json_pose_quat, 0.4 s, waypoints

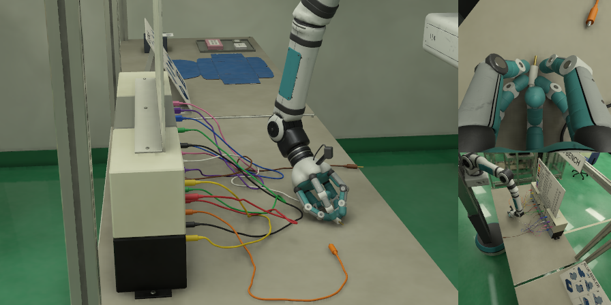R 315 -170 13, -34 68 -66, 76 -21 -61, 19, tips 0 -24 147, 23 -8 147, 5 5 142, 13 -17 93, -13 -8 145. Base. Camera 728 1259 716, -11 -93 -35, -99 12 0
{"arm": {"position": [0.315, -0.170, 0.013], "rotation": [0.413, -0.777, -0.473, -0.035], "gripper": 0.019, "thumb": [0.000, -0.024, 0.147], "index": [0.023, -0.008, 0.147], "middle": [0.005, 0.005, 0.142], "ring": [0.013, -0.017, 0.093], "little": [-0.013, -0.008, 0.145]}, "base": [0.000, 0.000, 0.000]}

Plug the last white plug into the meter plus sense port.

{"arm": {"position": [0.316, -0.169, 0.025], "rotation": [0.413, -0.777, -0.473, -0.036], "gripper": 0.017, "middle": [-0.003, -0.002, 0.135], "ring": [0.013, -0.017, 0.094], "little": [-0.003, 0.001, 0.139]}}
